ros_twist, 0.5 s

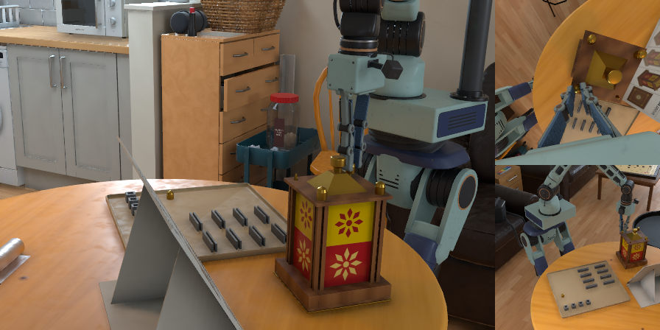R 467 238 221, 0 0 -100, 99 15 0, 16. Base. Camera 1332 952 535, -63 -72 -29, -76 65 2

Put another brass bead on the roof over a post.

twist: {linear: {x: 0.000, y: 0.000, z: -0.012}, angular: {x: -0.01, y: 0.00, z: 0.00}}
gripper: {position: 0.026}
cmd_vel: {linear: {x: 0.000, y: 0.000}, angular: {z: 0.000}}
